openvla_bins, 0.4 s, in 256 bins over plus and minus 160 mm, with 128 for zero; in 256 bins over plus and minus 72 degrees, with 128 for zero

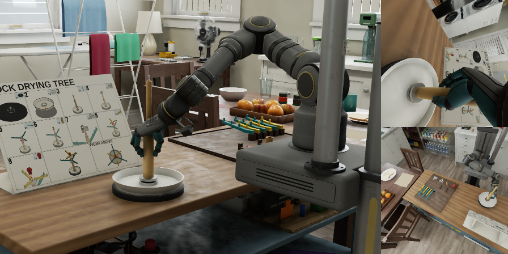R -110 64 1517, -4 78 63, -100 -2 -4, 21, tips 16 22 105, 19 55 106, 4 56 105. Base. Camera 495, 2 -98 -21

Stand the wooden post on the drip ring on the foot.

128 128 129 126 186 141 18 127 128 128 128 128 128 128 128 128 128 128 128
